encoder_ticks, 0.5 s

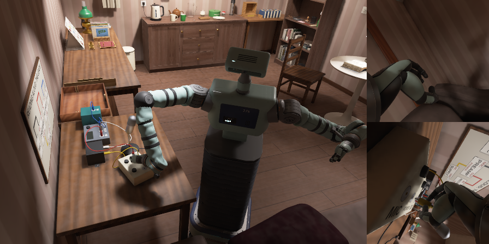R joints 105 64 -137 104 134 -130 150, 332 -460 88, -84 -32 -44, 33 -94 5, 3, tips 15 27 90, 15 47 91, 5 38 52. L joints -16 60 56 129 122 -63 17, 379 381 313, 47 -46 -76, -79 18 -59, 15, tips 14 -20 91, 14 -59 92, 5 -37 62. Torso joints 204. Base. Camera 1293 2 998, -81 -20 -55, -26 97 4
3246,2776,484,3233,3576,566,3758,3,15,27,90,15,47,91,5,38,52,1862,2728,2689,3517,3437,1336,2241,15,14,-20,91,14,-59,92,5,-37,62,204,0,0,2048

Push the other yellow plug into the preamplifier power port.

3228,2765,490,3220,3569,576,3755,0,15,37,85,17,39,87,5,38,52,1862,2728,2689,3517,3437,1336,2242,15,13,-19,91,14,-59,92,5,-37,62,204,0,0,2048
